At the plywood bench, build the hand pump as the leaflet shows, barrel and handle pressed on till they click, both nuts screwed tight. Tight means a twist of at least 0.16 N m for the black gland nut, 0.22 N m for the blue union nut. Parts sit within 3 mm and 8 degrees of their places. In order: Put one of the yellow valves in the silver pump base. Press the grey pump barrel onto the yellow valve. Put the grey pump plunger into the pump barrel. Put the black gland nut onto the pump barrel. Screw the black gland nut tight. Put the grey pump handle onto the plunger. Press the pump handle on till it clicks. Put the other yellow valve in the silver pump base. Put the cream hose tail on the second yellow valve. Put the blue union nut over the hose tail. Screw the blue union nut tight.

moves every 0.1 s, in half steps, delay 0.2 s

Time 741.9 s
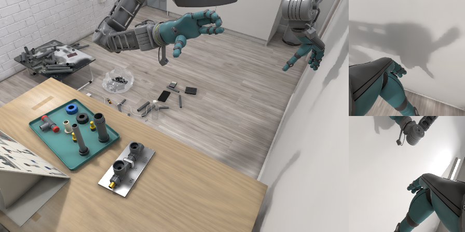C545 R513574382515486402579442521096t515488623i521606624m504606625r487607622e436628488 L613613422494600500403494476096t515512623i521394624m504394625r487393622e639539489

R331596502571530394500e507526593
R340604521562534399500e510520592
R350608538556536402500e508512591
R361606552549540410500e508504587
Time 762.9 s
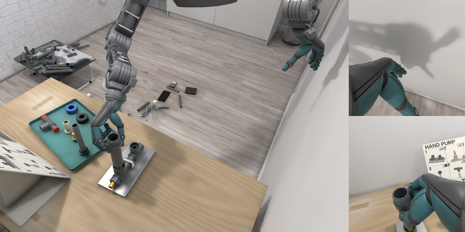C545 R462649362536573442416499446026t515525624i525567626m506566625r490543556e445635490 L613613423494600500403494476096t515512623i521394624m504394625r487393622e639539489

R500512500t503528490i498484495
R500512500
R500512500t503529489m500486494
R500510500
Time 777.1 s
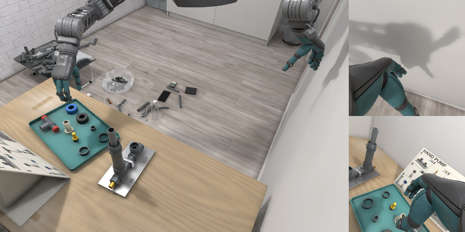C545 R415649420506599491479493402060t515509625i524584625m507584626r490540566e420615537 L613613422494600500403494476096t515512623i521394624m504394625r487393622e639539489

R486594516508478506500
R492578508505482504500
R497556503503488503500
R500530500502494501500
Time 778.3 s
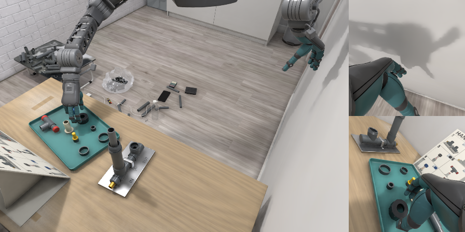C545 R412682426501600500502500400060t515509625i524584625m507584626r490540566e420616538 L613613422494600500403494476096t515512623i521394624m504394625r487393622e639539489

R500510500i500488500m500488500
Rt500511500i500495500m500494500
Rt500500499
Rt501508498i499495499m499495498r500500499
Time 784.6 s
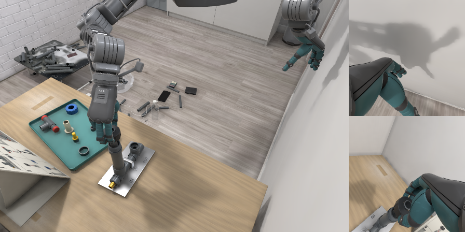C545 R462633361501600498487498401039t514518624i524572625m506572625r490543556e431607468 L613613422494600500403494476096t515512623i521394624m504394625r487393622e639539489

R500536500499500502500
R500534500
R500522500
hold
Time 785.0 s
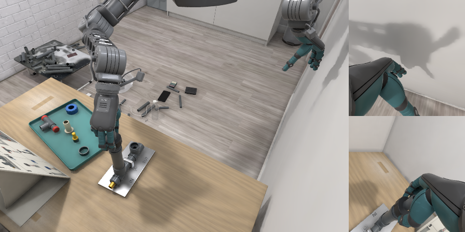C545 R462641361500600498487498401039t514518624i524572625m506572625r490543556e431609469 L613613422494600500403494476096t515512623i521394624m504394625r487393622e639539489

hold
hold
R500502500504534502500
R501504498506570501500
R503504497504586500500
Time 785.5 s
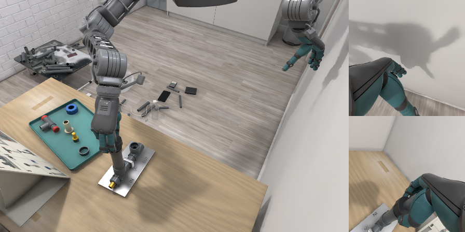C545 R462643361500600498487498401039t514518624i524572625m506572625r490543556e431610470 L613613422494600500403494476096t515512623i521394624m504394625r487393622e639539489

R501504498502586501500
R500504500500586500500t504522495i498488497m501490497
R501504503500588500500
R501504503502588501500e575488450
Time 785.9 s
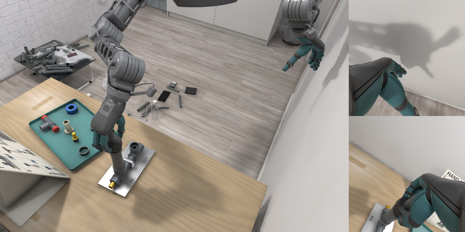C545 R462643360500600500437500423039t513518624i524572625m506572625r490543556e443613462 L613613422494600500403494476096t515512623i521394624m504394625r487393622e639539489

R504504502502582501500
R504502502501552503500
hold
hold
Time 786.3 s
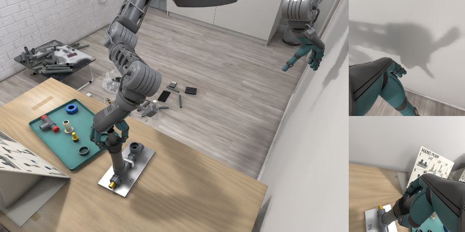C545 R462643360501600500404501474039t514518624i524572625m507572625r490543556e458611453 L613613422494600500403494476096t515512623i521394624m504394625r487393622e639539489

hold
R499502502500498500500t502517497i498491498m499493498
R497500501500496500500t501506499i499497499m500497499
R497500501500494500500t500499500i500501500m500501500
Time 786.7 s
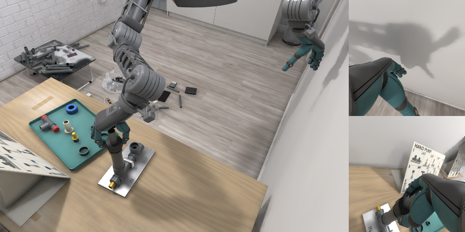C545 R462643360500600500402500482039t515518624i524572625m507572625r490543556e460611451 L613613422494600500403494476096t515512623i521394624m504394625r487393622e639539489

R500500500500486500500t500497500i500503500m501503500
R499500497500450500500t499496500i500505500m501505500
R499502497501410498500t499492500i500511500m500512500r500498504
R497500501501390498500t500495500i500509500m499510500r500499505e401506561
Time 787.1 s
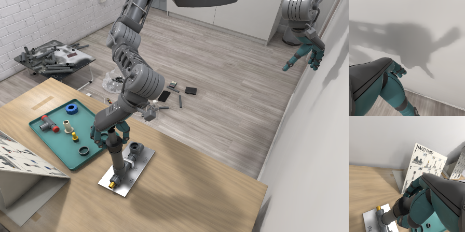C545 R462643360500600500403500476044t515515624i524574625m507574625r490543556e458611452 L613613422494600500403494476096t515512623i521394624m504394625r487393622e639539489

R502498501500386500500m499506500r500499505
R503498499498384499500m499501500r500499506
R504500500499386497500t500501500
R503498499499394497500r500499504
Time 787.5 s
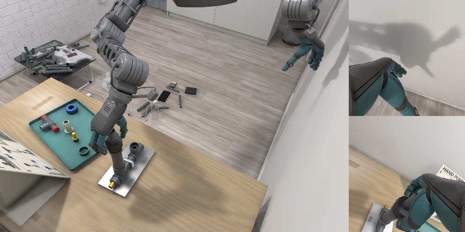C545 R462643360499600501443500418060t515509624i524584625m507585625r490542560e441612463 L613613423494600500403494476096t515512623i521394624m504394625r487393622e639539489

R501498498499400497500e465466509
R501496498499404497500
R501496498501408498500
R503498499501408498500
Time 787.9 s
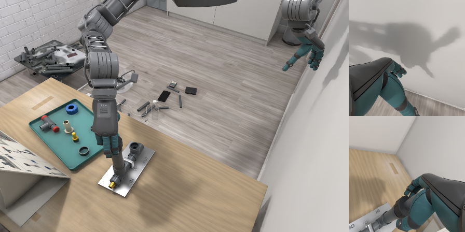C545 R463643360499600501517501401059t515510624i524584625m506584625r490540566e430607469 L613613423494600500403494476096t515512623i521394624m504394625r487393622e639539489

R503500499501404498500
R500500500501404498500t500504500i500496500m500496500
R502498501499430497500t500512500i500487500m500488500
R502498501498464499500t500512500m500488500
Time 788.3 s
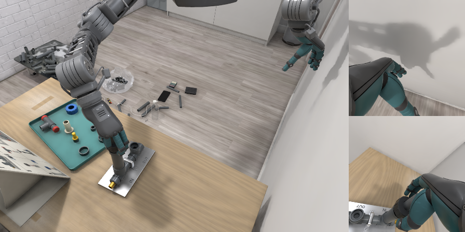C545 R463643360499600501575501434059t515510624i524584625m506584625r490540566e434603462 L613613423494600500403494476096t515512623i521394624m504394625r487393622e639539489

Rt500500501i500500501m500499500
R500502500502500501500t500503499i500502500m500502499r500500499
R500502500502506501500t501512498i499497499m500498498r500500497
R500500500500508500500t501524495i499488498m500489497
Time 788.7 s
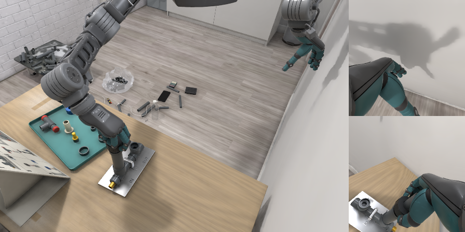C545 R463643360500600500593500462043t515517625i524575625m506575626r490540566e441600455 L613613422494600500403494476096t515512623i521394624m504394625r487393622e639539489

R500500500499538502500r500500497
R503502499499576502500i499488498m500489498r500500497e460544556
R500504500500596500500t502521495e477564562
R500504500498602499500t503521495r500500497e510578551
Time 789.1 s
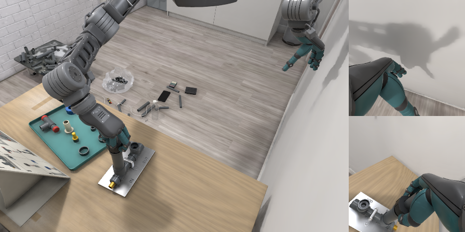C545 R463643360500600501587501451040t515520624i524575625m507575624r490540563e438602457 L613613422494600500403494476096t515512623i521394624m504394625r487393622e639539489

R498504499500606500500e525568537
R496504500500608500500i499490498r500501497
R496504500499610502500
R496504500499612502500
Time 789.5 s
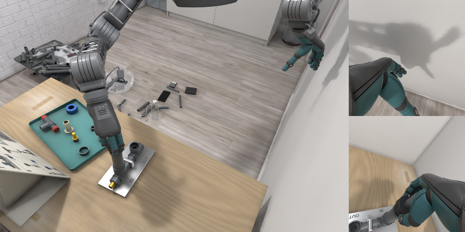C545 R463643360500600501533501406040t514520624i524574625m507575625r490540559e438615468 L613613422494600500403494476096t515512623i521394624m504394625r487393622e639539489

R497504501501614503500t503521495r500501498
R497504501502616501500
R499504502501616503500
R499504502501616503500
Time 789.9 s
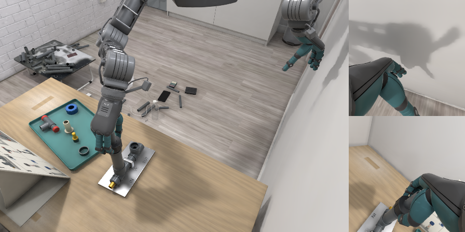C545 R462643360501600500455501411040t515520624i524574625m507575625r490542557e447621466 L613613422494600500403494476096t515512623i521394624m504394625r487393622e639539489

R501502503501598503500
R501502503501554503500
R498502504503518503500
R498502504
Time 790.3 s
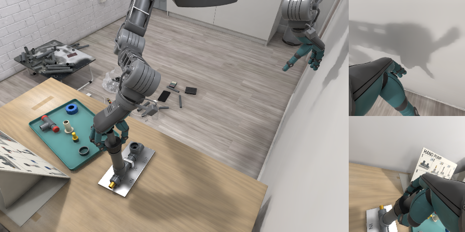C545 R462643360501600499405500470040t516520624i524574625m507575625r490542556e465618455 L613613422494600500403494476096t515512623i521394624m504394625r487393622e639539489

hold
hold
R500500500500496500500t501511498i499495499m499495499
R500498500500494500500t500499500i500499500m500499500
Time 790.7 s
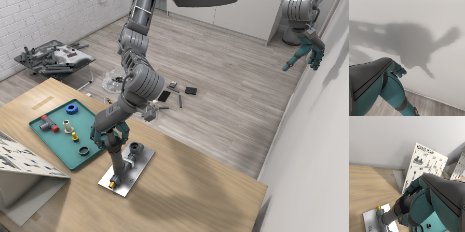C545 R462643360500600500403500477040t516520624i524574625m507575625r490542556e467616453 L613613422494600500403494476096t515512623i521394624m504394625r487393622e639539489

R500498500500494500500t500498500i500502500m500502500
R500500500500486500500t500496500i500504500m501504500
R501500498500450500500t499492500i500509500m500509500r500499502
R500500500500412500500t499492500r500499505
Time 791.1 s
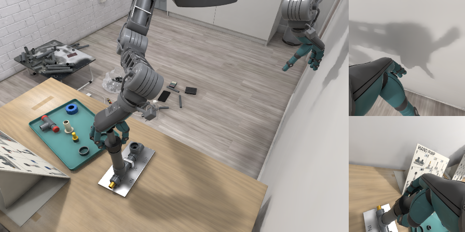C545 R462643360500600500403500474043t516517624i524575625m507576625r490542556e466617454 L613613422494600500403494476096t515512623i521394624m504394625r487393622e639539489

R497500501500390500500t499495500m499504500r500499505
R500500500501384498500r500499506e410506554
R503498499501384498500r500499505
R503498499499386497500r500499504
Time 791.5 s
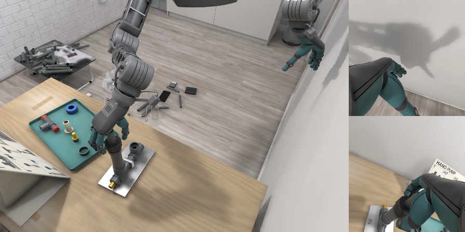C545 R462643360499600501431500428059t515510624i524584625m506584625r490541560e454621462 L613613423494600500403494476096t515512623i521394624m504394625r487393622e639539489

R503498499499390497500
R501498498499394497500i499500500r500500501
R501496498499396497500
R500498500499396497500
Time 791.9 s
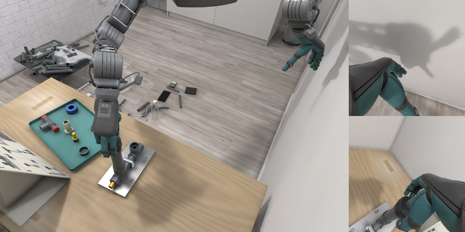C545 R463644360499600501505501400060t515509624i524584625m506584625r490540565e440618469 L613613423494600500403494476096t515512623i521394624m504394625r487393622e639539489

R500498500501396498500
R500498500501396498500
R503498499499414497500t500511500i500489500m500489500
R502498501499448497500t500512500i500488500m500488500
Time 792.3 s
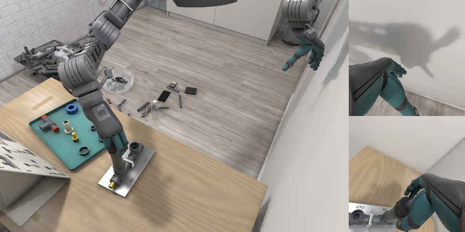C545 R462643361499600501572501431060t515509624i523584625m506584625r490540566e440610462 L613613423494600500403494476096t515512623i521394624m504394625r487393622e639539489

R499500502500480500500t500512500i500488500m500489500
Rt500501500i500502500m500502500
R500500500502504501500t501508498i500500499m500499498r500501498
R500502500500506500500t501516496i499496498m500494497r500500497
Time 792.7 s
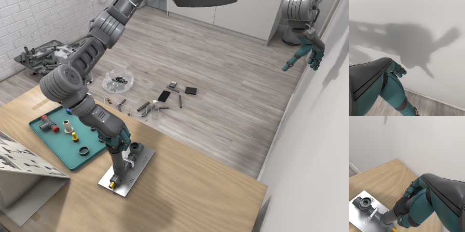C545 R463643360500600500594500467042t515517625i523574625m506574626r490540566e445603453 L613613422494600500403494476096t515512623i521394624m504394625r487393622e639539489

R500502500500526500500t501518497i499494499m500492498r500500497
R501502498500564500500t501520496i499489499m500488497r500500497
R503504499500594500500m500487497r500500497e468562567
R500504500500606500500i499489498r500500497e497574562
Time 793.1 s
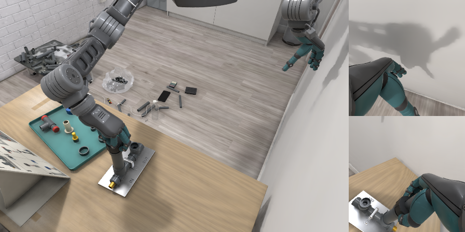C545 R463643360500600500591500459040t515520624i523575625m506575625r490540563e444604455 L613613422494600500403494476096t515512623i521394624m504394625r487393622e639539489

R497504501500610500500t502520496r500501497
R497504501499610502500r500501497e518548534
R496504500499610502500
R497504501500612500500
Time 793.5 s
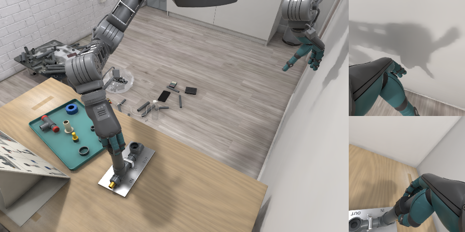C545 R463643360501600501541501409039t514520624i524573625m506574625r490541559e441617467 L613613422494600500403494476096t515512623i521394624m504394625r487393622e639539489

R497504501499614502500r500501499
R497504501501616503500
R497504501501616503500
R498504504501614503500
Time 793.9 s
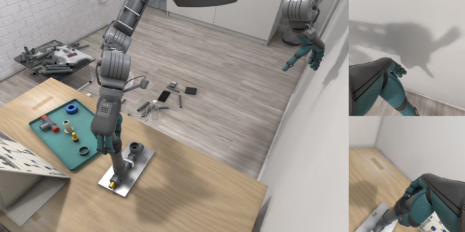C545 R462643360501600500463500407039t515519624i524573625m506574625r490542557e450623467 L613613422494600500403494476096t515512623i521394624m504394625r487393622e639539489

R498504504501604503500
R500502504501564503500
R501502503503524503500
Rt502518497i499493499m500491498r500501499
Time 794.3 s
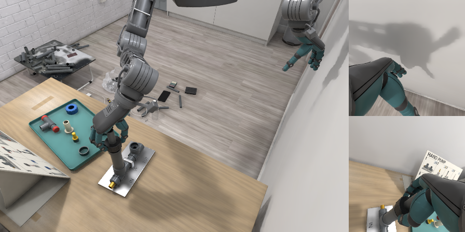C545 R462643360501600499407501462040t515519624i524573625m506574625r490542557e467620457 L613613422494600500403494476096t515512623i521394624m504394625r487393622e639539489

Rt501516497i499494499m500492498
Rt501512498i499495499m500494498
R499500502500496500500t500504500i500498500m500498500r500499501
R499500502500494500500t500499500i500501500m500501500
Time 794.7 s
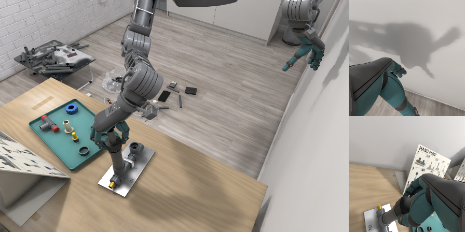C545 R462643360500600500404500472040t515519624i524573625m506574625r490543556e469618454 L613613422494600500403494476096t515512623i521394624m504394625r487393622e639539489

R499500502500494500500t500497500i500503500m500503500
R499500502500484500500t499495500i500505500m500505500
R500500500500446500500t499491500i500510500m500509500r500499504
R498500499500408500500t500494500i500507500m500507500r500498506e425528550
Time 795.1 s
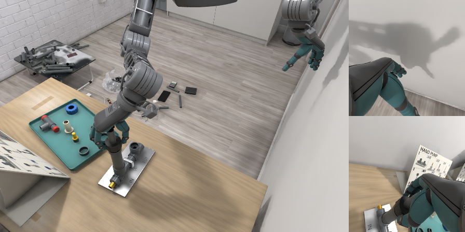C545 R462643360500600500405500469044t516517625i524575625m506576625r490542557e468619455 L613613422494600500403494476096t515512623i521394624m504394625r487393622e639539489

R500500500500388500500m500504500r500498506
R501498498501386498500r500499505
R503498497499386497500
R503498499499386497500r500500502
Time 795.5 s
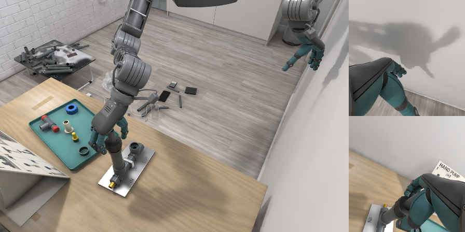C545 R462644361499600501436500423059t515510625i524583625m506584625r490540562e456624464 L613613423494600500403494476096t515512623i521394624m504394625r487393622e639539489

R500498500499386497500
R500498500499390497500
R501496498499392497500
R503498499501392498500
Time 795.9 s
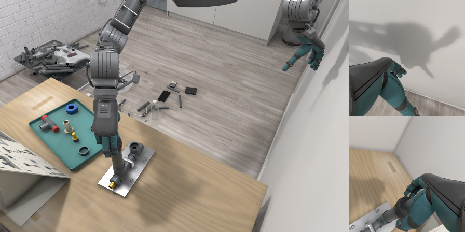C545 R462644361499600501513501401059t515509624i524584625m506584625r490540565e443621469 L613613423494600500403494476096t515512623i521394624m504394625r487393622e639539489

R501498498501394498500r500500501
R501498498499398497500t500501500i500499500m500499500
R502496501499422497500t500512500i500488500m500488500
R502498501501458498500
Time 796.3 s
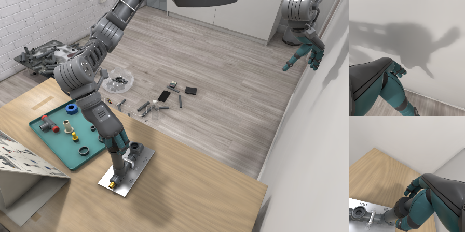C545 R462644361499600501579502438060t515509624i524584625m506584625r490540566e443611460 L613613422494600500403494476096t515512623i521394624m504394625r487393622e639539489

R499500502500486500500t500511500i500489500m500489500
Rt500496500i500498500m500498500
R500502500500504500500t500507498i499497499m500496498r500500499
R500502500502506501500t501516496i499493498m500493497r500500497
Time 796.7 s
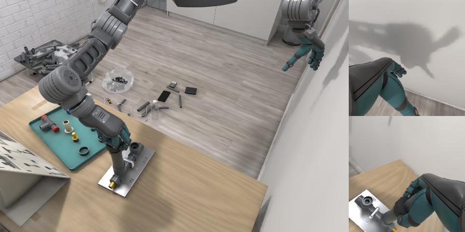C545 R463643361500600500596500471042t515517625i524574626m506574626r490540566e448602452 L613613422494600500403494476096t515512623i521394624m504394625r487393622e639539489

R500502500502530501500t501524495i499491498m500491497
R498502499499570502500t501521496r500500497
R497504501499596502500t502522496i499490498m499489497r500500497
R499504502500606500500i499489498r500500497e473560567
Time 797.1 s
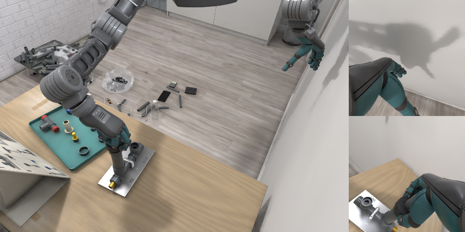C545 R463643360500600501593501462040t515518624i524572625m506573625r490540564e447605454 L613613422494600500403494476096t515512623i521394624m504394625r487393622e639539489

R498504499500608500500r500500497
R497504501498608499500
R497504501499610502500r500501497
R497504501499612502500
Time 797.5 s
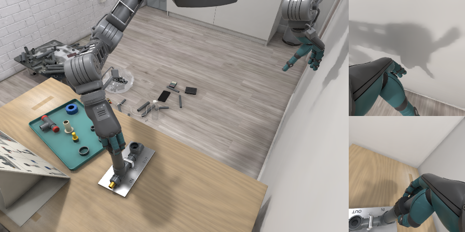C545 R463643360500600501544501410040t515518624i524572625m506573625r490540560e440617467 L613613422494600500403494476096t515512623i521394624m504394625r487393622e639539489

R499504502499614502500
R499504502500616500500m500489497r500501499
R497504501502616501500
R497502501501614503500
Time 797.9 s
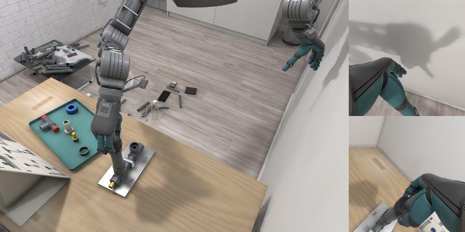C545 R462644360501600500466500406040t515518624i524572625m506573625r490541557e447622468 L613613422494600500403494476096t515512623i521394624m504394625r487393622e639539489

R499502502503600503500r500501499
R501502503503560503500
R501502503501522503500
hold
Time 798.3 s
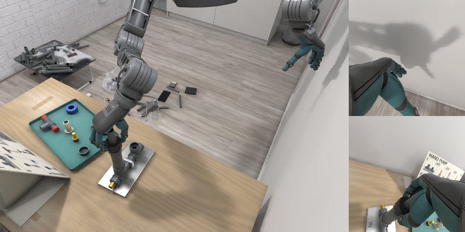C545 R462644360501600500409501459040t515518624i524572625m506573625r490542557e464620457 L613613422494600500403494476096t515512623i521394624m504394625r487393622e639539489

hold
R500500500502496501500t502514498i499493499m500493498
R500500500500494500500t500503500i500498500m500498500
R500500500500494500500t500498500i500501500m500502500
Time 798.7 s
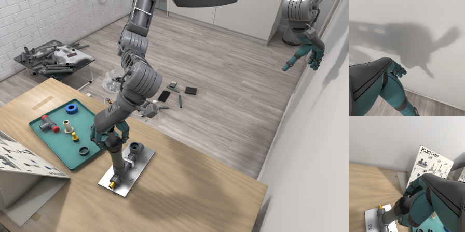C545 R462643360500600500405500468040t515518624i524572625m506573625r490543556e466619455 L613613422494600500403494476096t515512623i521394624m504394625r487393622e639539489

R500500500500488500500t499497500i500503500m500504500
R501500498500454500500t499494500i500508500m500507500r500500501
R501502498500420500500t499491500i500511500m500509500r500499505
R500500500500402500500t500495500i499508500
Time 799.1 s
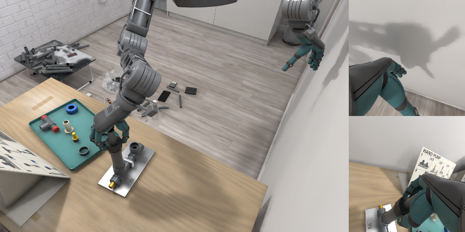C545 R462643360500600500407500462044t516516624i524574625m506575625r490543556e465619456 L613613422494600500403494476096t515512623i521394624m504394625r487393622e639539489

R500498500498398499500m500503500r500499505
R501498498498398499500t500501500r500499505
R501498498500398500500
R503498499501398498500r500499503
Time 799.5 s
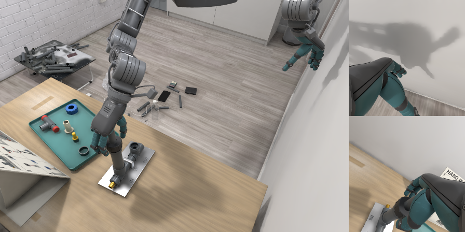C545 R462644360500600501448500414060t515509625i524584625m506584625r490541561e452623465 L613613422494600500403494476096t515512623i521394624m504394625r487393622e639539489

R503498499499398497500
R500498500499398497500
R500498500499398497500
R501498498499398497500
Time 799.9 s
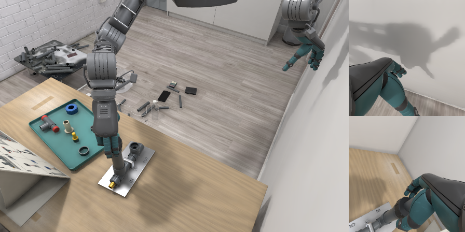C545 R463644360499600501519501402059t515510625i523584625m506584625r490540566e442619469 L613613422494600500403494476096t515512623i521394624m504394625r487393622e639539489

R503498499499400497500
R500496500501408498500
R500498500500414500500
R502498501500434500500t500511500i500488500m500488500
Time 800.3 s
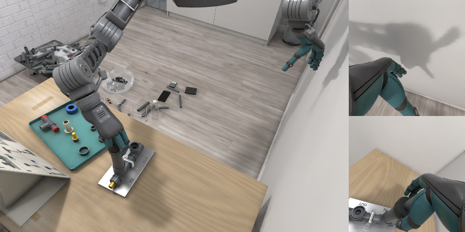C545 R463644360500600500580500440059t515510625i523584625m506584625r490540566e442610460 L613613422494600500403494476096t515512623i521394624m504394625r487393622e639539489

R502498501500462500500
Rt500511500i500488500m500489500
Rt500496500
R500502500500504500500t501506498i500497499m500496498
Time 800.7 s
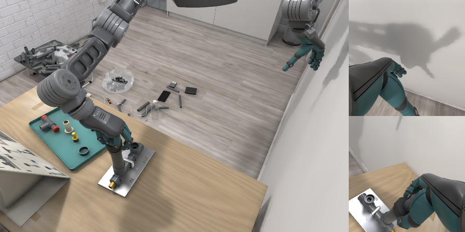C545 R463643360500600500599500483044t515516625i524575626m506575626r490540566e450598448 L613613422494600500403494476096t515512623i521394624m504394625r487393622e639539489

R500502500500506500500t501516497i499494498m500493497r500500497
R498502499500524500500t502525495i499492498m500492497
R498502499502554501500t502522495r500500497
R500504500500580500500t502523495i499489498m499489497r500500497
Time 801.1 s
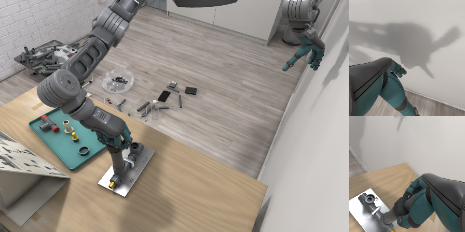C545 R463643361500600500598500482041t515516624i524572625m506572625r490540565e450598449 L613613422494600500403494476096t515512623i521394624m504394625r487393622e639539489

R499504502500594500500
R500504500500602500500r500500497e479566567
R498504499500608500500e502562554
R497504501500610500500m500489497r500501497
